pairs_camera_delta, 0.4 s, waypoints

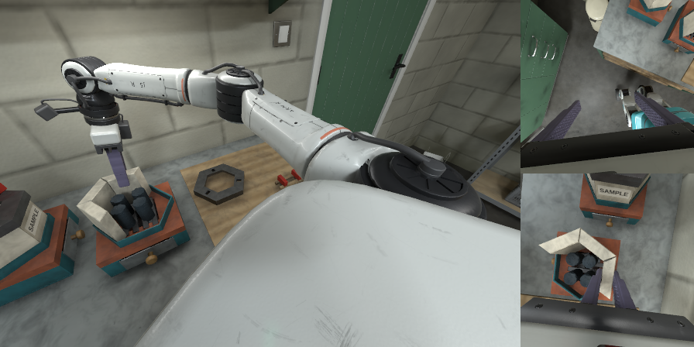R -374 13 540, -15 80 59, -51 -57 65, 25. L -391 221 -110, 0 75 66, 47 -58 66, 128. Base. Head -62 41. Camera 1349, 0 -75 -66

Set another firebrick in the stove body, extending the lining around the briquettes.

R: position x=+0 y=+1 z=+1 grip=+15 | L: position x=+0 y=+0 z=+0
